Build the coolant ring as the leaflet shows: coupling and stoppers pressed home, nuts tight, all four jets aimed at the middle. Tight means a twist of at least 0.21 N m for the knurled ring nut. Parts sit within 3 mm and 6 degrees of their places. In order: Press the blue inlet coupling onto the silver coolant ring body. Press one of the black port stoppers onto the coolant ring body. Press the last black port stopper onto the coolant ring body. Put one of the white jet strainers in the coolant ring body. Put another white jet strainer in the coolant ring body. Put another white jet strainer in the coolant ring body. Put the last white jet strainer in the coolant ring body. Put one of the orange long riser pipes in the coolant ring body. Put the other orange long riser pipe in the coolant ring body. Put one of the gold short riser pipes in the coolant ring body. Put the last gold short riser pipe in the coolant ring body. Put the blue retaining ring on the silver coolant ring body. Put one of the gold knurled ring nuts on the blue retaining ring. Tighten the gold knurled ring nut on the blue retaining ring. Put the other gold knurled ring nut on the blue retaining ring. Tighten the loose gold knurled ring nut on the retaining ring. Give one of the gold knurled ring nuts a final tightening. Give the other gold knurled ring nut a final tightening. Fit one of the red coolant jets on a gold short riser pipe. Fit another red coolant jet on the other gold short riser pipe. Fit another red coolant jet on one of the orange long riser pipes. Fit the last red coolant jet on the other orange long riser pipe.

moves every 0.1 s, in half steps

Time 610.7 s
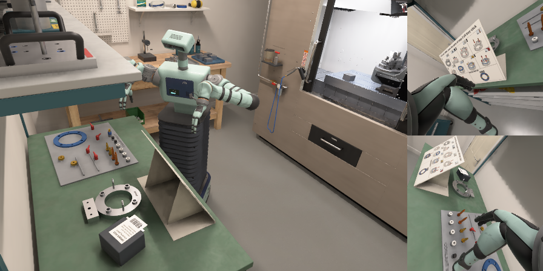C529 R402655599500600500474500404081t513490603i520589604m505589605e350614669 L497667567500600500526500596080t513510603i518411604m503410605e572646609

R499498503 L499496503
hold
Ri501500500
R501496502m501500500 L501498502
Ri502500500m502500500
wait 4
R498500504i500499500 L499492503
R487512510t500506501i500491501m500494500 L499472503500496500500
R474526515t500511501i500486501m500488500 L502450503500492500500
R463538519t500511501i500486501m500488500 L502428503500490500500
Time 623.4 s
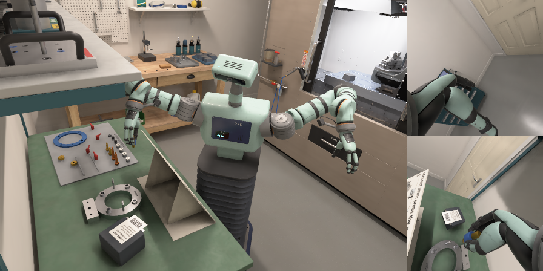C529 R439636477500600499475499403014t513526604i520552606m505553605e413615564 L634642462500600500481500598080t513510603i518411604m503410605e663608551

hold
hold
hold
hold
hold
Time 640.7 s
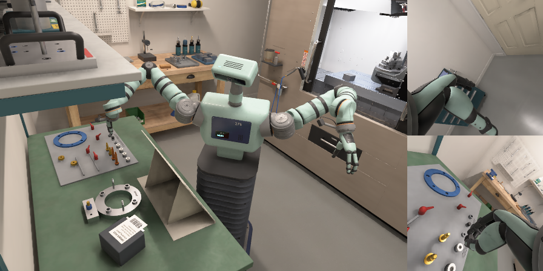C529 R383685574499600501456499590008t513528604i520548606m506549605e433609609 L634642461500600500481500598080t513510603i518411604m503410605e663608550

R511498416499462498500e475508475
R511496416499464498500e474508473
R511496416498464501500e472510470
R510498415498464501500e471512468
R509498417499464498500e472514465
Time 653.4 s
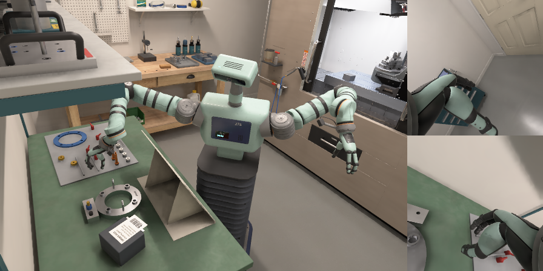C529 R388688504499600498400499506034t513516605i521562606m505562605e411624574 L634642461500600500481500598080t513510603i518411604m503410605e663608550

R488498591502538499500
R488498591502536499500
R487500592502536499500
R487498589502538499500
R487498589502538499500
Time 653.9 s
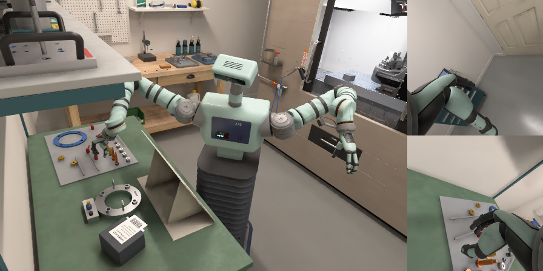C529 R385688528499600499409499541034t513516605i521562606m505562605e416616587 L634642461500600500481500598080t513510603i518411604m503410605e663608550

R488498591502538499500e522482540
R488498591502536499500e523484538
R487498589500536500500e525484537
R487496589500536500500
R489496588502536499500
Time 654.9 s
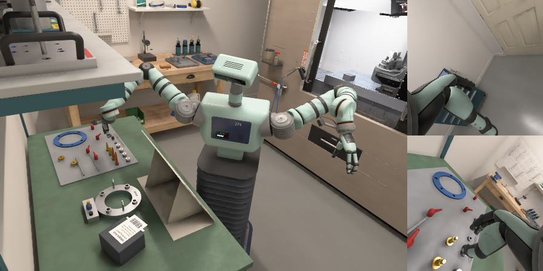C529 R378688577500600500457500590034t513516605i521562606m505562605e430608605 L634642461500600500481500598080t513510603i518411604m503410605e663608550

R489496588500536500500e516496516
R489498588501536502500e513498516
R488500586503536501500e509502511
R490508581502536499500
R491526567500532500500
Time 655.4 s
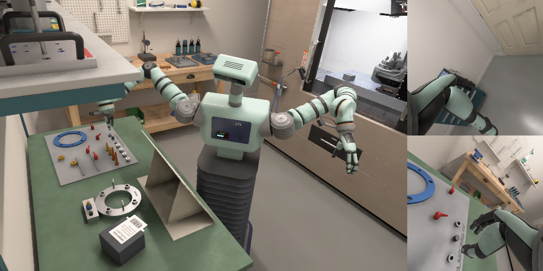C529 R375690600500600500490500600034t513516605i521562606m505562605e433608609 L634642461500600500481500598080t513510603i518411604m503410605e663608550

R494538547501526502500
R497544524503516501500
R500542509502506499500
R501534502500502500500
R500524500e491516500
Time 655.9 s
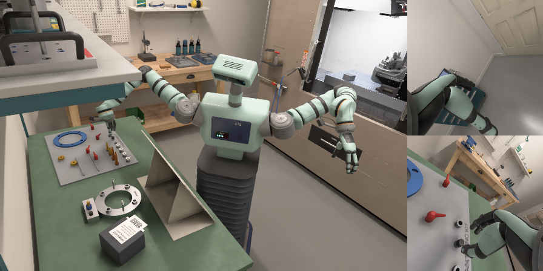C529 R374701605500600500501500600034t513516605i521562606m505562605e428613607 L633642461500600500481500598080t513510603i518411604m503410605e663608550

R503510501e496510502
R503500501e501500502
hold
hold
hold
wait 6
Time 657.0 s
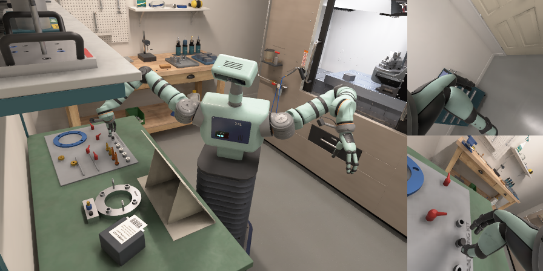C529 R374702605500600500501500600034t513516605i521562606m505562605e428614607 L633642461500600500481500598080t513510603i518411604m503410605e663608550

R503514501t500502500i499499500m500499500
R503530501t500506499i499496499m500498499
R500530500t500503500i500497500m500498500
R500522500t500504500i500497500
R501510502t501509498i500496499m500496499
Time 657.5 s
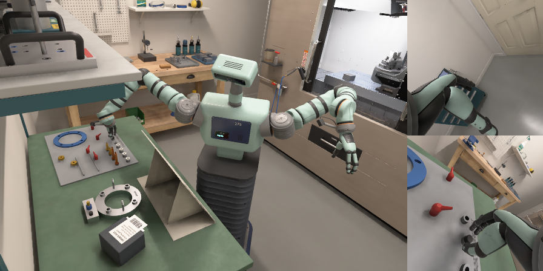C529 R374709605500600500501500600027t513520604i520559605m505560605e425616605 L633642461500600500481500598080t513510603i518411604m503410605e663608550

R503500501t500501500i500499500m500499500
Rt500498500i500501500
hold
Rt500501500i500498500m500499500
Rt500504500i500495500m500496500
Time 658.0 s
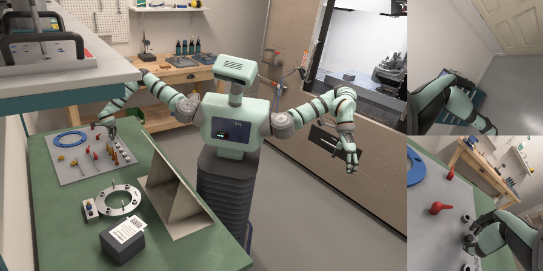C529 R375709605500600500501500600025t513521604i520558605m505559605e425617605 L634642461500600500481500598080t513510603i518411604m503410605e663608550

hold
Rt500504500i500495500m500496500
Rt500503500i500495500m500496500
Rt500503500i500495500m500496500
Rt499503500i500495500m500496500
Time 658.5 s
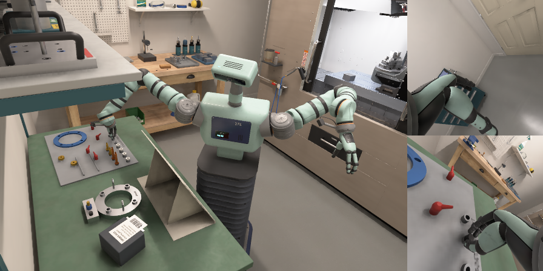C529 R374709605500600500501500600013t513526604i520551605m505552605e425617605 L633642461500600500481500598080t513510603i518411604m503410605e663608550

Rt499499500m500496500
Ri500500499m500496500
Rt500504499i499498499m500499500
Rt501512497i499496499m500498499
Rt502514496i499494498m500498498
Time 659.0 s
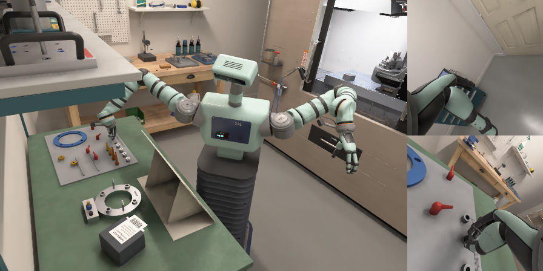C529 R374709605500600500501500600010t513527604i520549605m505550605e425617605 L633642461500600500481500598080t513510603i518411604m503410605e663608550

Rm500496498
Rt501511497i499493498m500495498
R501494502
R501488502
R501470502t501512496
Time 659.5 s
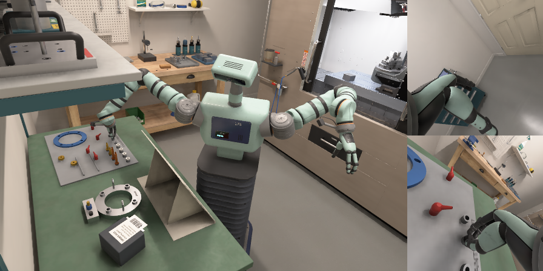C529 R374709605500600500501500600009t513528604i521548606m505550605e425616605 L633642461500600500481500598080t513510603i518411604m503410605e663608550

R503450501500498500500
R502430499500488500500i498493497m500495497e532476526
R502420495500478500500t502514495i498492497m500494497e541470530
R503422473500470500500t502515495i498491497m499493497e537468518
R507432446500464500500e526472506
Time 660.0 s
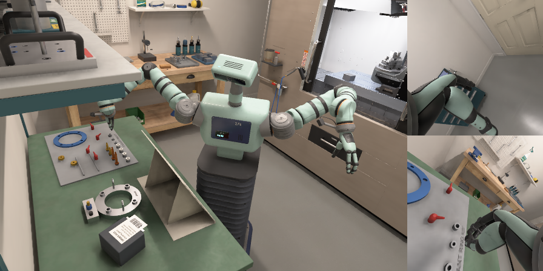C529 R375691602500600500486500599008t513528604i521548605m505550605e434609610 L634642462500600500481500598080t513510603i518411604m503410605e663608550

R509456424500462500500e511482496
R508478411499462498500e496492489
R508490407499462498500e484500484
R510496406500462500500e480504481
R511498407500464500500e477506479
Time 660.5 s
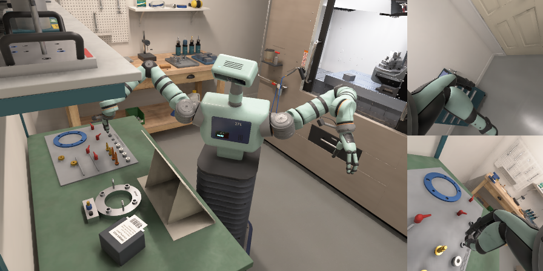C529 R377685579500600501451499587008t513528604i521547606m505549605e433607607 L633642461500600500481500598080t513510603i518411604m503410605e663608550

R511498407499464498500e475510475
R510498406497462499500e474510473
R509498408498462501500e473512472
R509496408498464501500e472514470
R509498408499464498500e472518465
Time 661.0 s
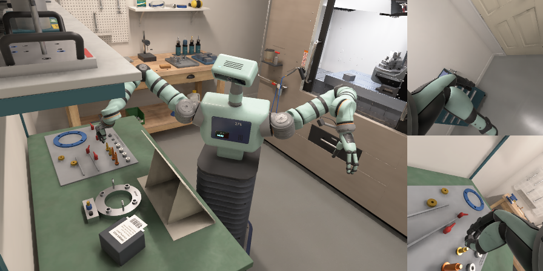C529 R379685552500600500424499565008t512528604i521547606m504549605e425610599 L634642461500600500481500598080t513510603i518411604m503410605e663608550

R511498407499462498500e471520464
R509496408498462501500
R510496410498464501500
R512498409498464501500t503515495i497491496
R511498407498462501500
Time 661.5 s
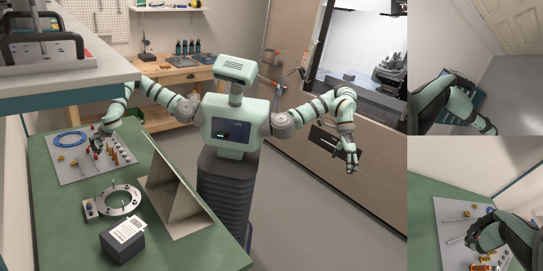C529 R382685526500600501406500534008t513528604i520547606m504549605e417616587 L633642461500600500481500598080t513510603i518411604m503410605e663608550

R509498408497462499500
R510496410499464498500
R510496410500464500500
R509498408498462501500
R509498408498462501500m501495498
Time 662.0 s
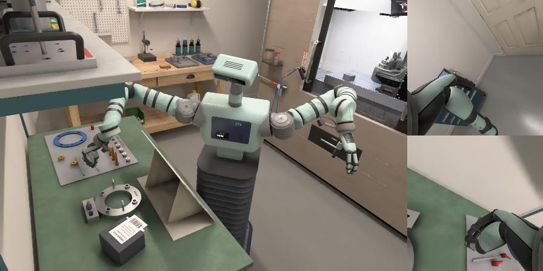C529 R384685500501600501400501499008t513528604i519547605m504549605e411624574 L633642461500600500481500598080t513510603i518411604m503410605e663608550

R510496410498462501500
R510498410498462501500
R511506412498464501500e497524440
R509518417497464499500
R506538440497466499500
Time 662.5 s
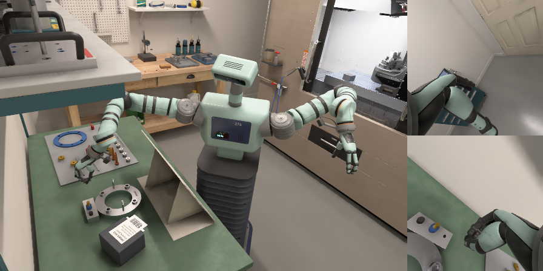C529 R386687475501600501406501465008t513528604i520547605m506549605e409632558 L634642461500600500481500598080t513510603i518411604m503410605e663608550

R501554465496472502500
R501556486496482502500
R499550498498490501500
R499542503
R502530504
